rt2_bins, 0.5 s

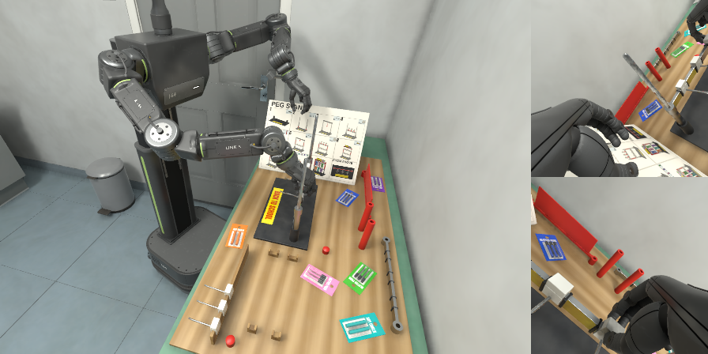R 684 -63 171, 1 2 -100, 93 36 2, 10, tips 13 28 104, 20 50 106, 5 50 105, -8 35 47, -18 35 42. L 498 226 293, 5 2 -100, -100 -1 -5, 26, tips 12 -20 104, 20 -58 105, 5 -59 105, -9 -34 55, -18 -33 50. Base. Camera 931 -664 706, -43 67 -60, 83 56 4

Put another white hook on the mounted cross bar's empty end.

0 128 127 126 128 129 128 218 127 114 132 129 137 131 128 135 131 128 128 128 128 128 128 128 128 128 128 128 128 174 128 128 128 128 128 128 128 128 128 128 128 128 128 128 128 128 128 128
